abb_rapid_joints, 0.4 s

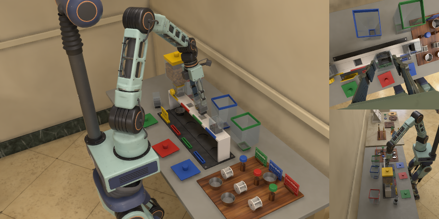R joints -42 23 -13 110 -8 44 35, 456 194 997, 14 -13 -98, -2 -99 13, 55. Torso joints 391. Base. Camera -274 -1068 1945, 33 76 -57, 89 -44 -8
MoveAbsJ [-41.5,23.4,-13.0,109.9,-7.6,44.4,35.4], vmax, fine, tool0;
g_MoveTo 54.9;
Set_torso [391.5];
Set_base [0.0,0.0,0.0];

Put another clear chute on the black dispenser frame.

MoveAbsJ [-41.7,24.7,-13.3,110.1,-7.1,43.2,35.3], vmax, fine, tool0;
g_MoveTo 49.5;
Set_torso [390.6];
Set_base [-0.3,0.0,0.0];
